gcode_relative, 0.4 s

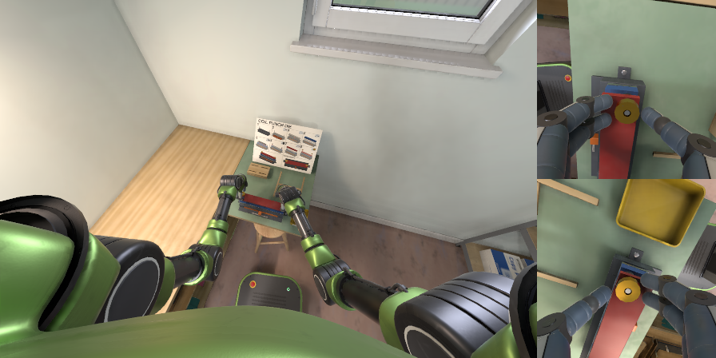R 532 -18 107, 0 0 -100, -96 -27 0, 33, tips 0 -26 146, 12 24 147, -12 25 147. L 570 217 106, 0 -1 -100, 99 -15 0, 32, tips 0 25 145, 12 -24 146, -12 -24 146. Base. Head 7 57. Camera 103 9 1016, 54 7 -84, 12 -99 0

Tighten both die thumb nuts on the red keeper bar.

T1 G91 G1 X0.0 Y0.0 Z0.0 A0.0 B0.0 C0.0 S33.8
T2 G91 G1 X-0.4 Y0.6 Z-0.2 A0.3 B0.4 C0.5 S32.3
T2 M100 (index) 0.0 -1.6 0.1
